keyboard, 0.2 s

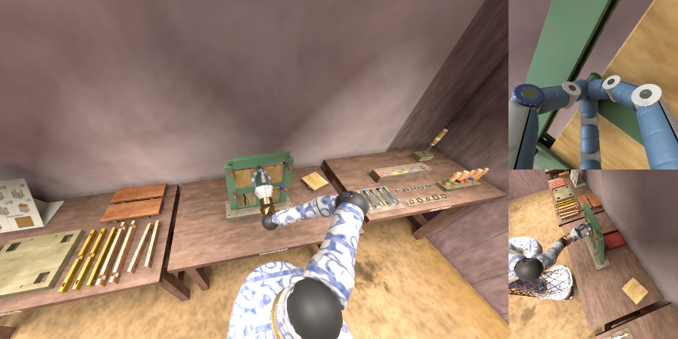R 29 585 620, -16 -34 93, -6 94 33, 0, tips 0 -11 143, 6 -2 140, -6 -2 140. Base. Head -10 43. Camera 944, 0 68 73, 100 0 0

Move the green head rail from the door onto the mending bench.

> r5 s1 z7 thumb 0 -11 6 index 13 7 8 middle -13 7 8
